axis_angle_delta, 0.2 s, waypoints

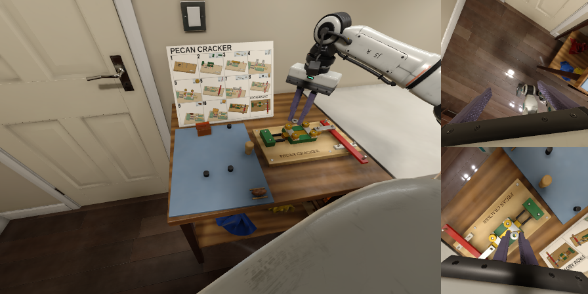R 421 -500 99, 0 1 -100, 95 32 0, 23. L 347 349 190, 0 0 -100, 33 -94 0, 128. Base. Head -29 46. Camera 140 -40 444, 61 -34 -72, -49 -87 0

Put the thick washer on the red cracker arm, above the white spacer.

right position: -0.9 -9.8 0.0; rotation: -0.23 -0.16 -0.96 2.4; gripper: 0.9
left position: 0.0 0.0 0.0; rotation: 0.23 -0.97 -0.06 0.1
base: 0.0 0.0 0.0
head: 0.5 -0.1
